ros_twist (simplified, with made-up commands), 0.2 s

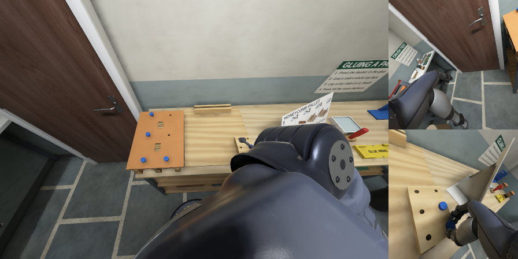R 135 -509 58, 0 0 -100, 10 -100 0, 18, tips 15 31 123, 24 64 125, 6 64 125, -9 40 64, -21 39 58. L 380 420 299, 0 0 -100, -100 0 0, 96, tips 15 12 123, 21 -106 124, 4 -106 125, -13 -107 122, -28 -104 102. Base. Head -38 55. Camera 107 -44 766, 45 -35 -82, -61 -79 0

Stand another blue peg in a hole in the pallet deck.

right_twist: {linear: {x: -0.001, y: -0.001, z: 0.011}, angular: {x: 0.00, y: 0.00, z: 0.00}}
right_gripper: {position: 0.003}
right_thumb: {thumb_x: 0.001, thumb_y: 0.010, thumb_z: -0.003}
right_index: {index_x: -0.003, index_y: -0.011, index_z: -0.004}
right_middle: {middle_x: 0.000, middle_y: -0.006, middle_z: -0.004}
right_ring: {ring_x: -0.002, ring_y: 0.000, ring_z: -0.009}
right_little: {little_x: 0.003, little_y: 0.003, little_z: -0.006}
left_twist: {linear: {x: 0.000, y: 0.000, z: 0.000}, angular: {x: 0.00, y: 0.00, z: 0.00}}
left_gripper: {position: 0.096}
left_thumb: {thumb_x: 0.000, thumb_y: 0.000, thumb_z: 0.000}
left_index: {index_x: 0.000, index_y: 0.000, index_z: 0.000}
left_middle: {middle_x: 0.000, middle_y: 0.000, middle_z: 0.000}
left_ring: {ring_x: 0.000, ring_y: 0.000, ring_z: 0.000}
left_little: {little_x: 0.000, little_y: 0.000, little_z: 0.000}
cmd_vel: {linear: {x: 0.000, y: 0.000}, angular: {z: 0.00}}
head: {pan: 0.00, tilt: 0.00}
